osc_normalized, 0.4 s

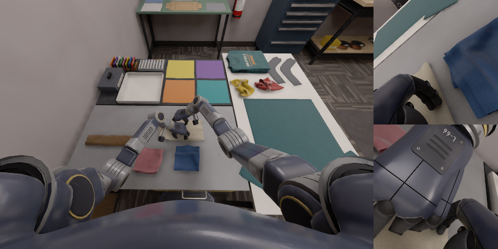R 533 40 781, 0 0 -100, 0 100 0, 39, tips 15 20 125, 23 73 126, 6 74 125, -10 40 66, -21 39 59. L 437 40 781, 0 0 -100, 0 100 0, 40, tips 15 -19 125, 24 -74 125, 6 -74 125, -10 -40 66, -22 -39 59. Base. Head 0 60. Camera 101 1 1531, 50 0 -87, 0 -100 0

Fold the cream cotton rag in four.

[0.002, 0.003, -0.015, 0.000, 0.000, 0.000, 0.19, 0.000, 0.000, 0.000, 0.000, 0.000, 0.000, 0.000, 0.000, 0.000, 0.000, 0.000, 0.000, 0.000, 0.000, 0.000, -0.006, 0.001, -0.016, 0.000, 0.000, 0.000, 0.17, 0.000, 0.000, 0.000, 0.000, 0.000, 0.000, 0.000, 0.000, 0.000, 0.000, 0.000, 0.000, 0.000, 0.000, 0.000, 0.000, 0.000, 0.000, 0.000, 0.000]
